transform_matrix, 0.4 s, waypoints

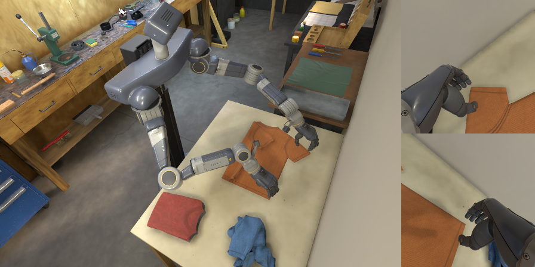R 612 -148 861, 2 0 -100, 100 1 2, 42, tips 15 18 124, 21 75 125, 4 75 125, -12 76 122, -28 78 109. L 694 154 860, 2 0 -100, -100 0 -2, 42, tips 15 -18 124, 21 -75 125, 4 -75 125, -13 -76 122, -28 -77 109. Base. Camera 724 -708 1859, -41 53 -75, 85 51 -10
right matrix: -0.005 1.000 0.021 0.612 1.000 0.005 0.000 -0.148 0.000 0.021 -1.000 0.861; gripper: 0.042; thumb: 0.015 0.018 0.124; index: 0.021 0.075 0.125; middle: 0.004 0.075 0.125; ring: -0.012 0.076 0.122; little: -0.028 0.078 0.109
left matrix: 0.002 -1.000 0.020 0.694 -1.000 -0.002 -0.003 0.154 0.003 -0.020 -1.000 0.860; gripper: 0.042; thumb: 0.015 -0.018 0.124; index: 0.021 -0.075 0.125; middle: 0.004 -0.075 0.125; ring: -0.013 -0.076 0.122; little: -0.028 -0.077 0.109
base: 0.000 0.000 0.000

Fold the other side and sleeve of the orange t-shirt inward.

right matrix: -0.005 1.000 0.021 0.615 1.000 0.005 0.000 -0.149 0.000 0.021 -1.000 0.817; gripper: 0.043; middle: 0.004 0.076 0.125; little: -0.027 0.077 0.109
left matrix: 0.002 -1.000 0.019 0.697 -1.000 -0.002 -0.003 0.155 0.003 -0.019 -1.000 0.818; middle: 0.004 -0.076 0.125; ring: -0.012 -0.076 0.122; little: -0.028 -0.078 0.110
